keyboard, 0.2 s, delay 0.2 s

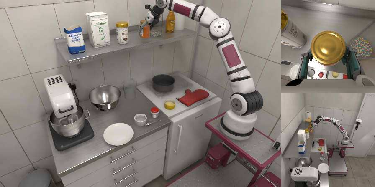R 23 354 1269, -44 77 47, 74 1 68, 69. Camera 1810, 0 57 82, 100 1 0

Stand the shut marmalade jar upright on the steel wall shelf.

> a1 f10 w1 x10
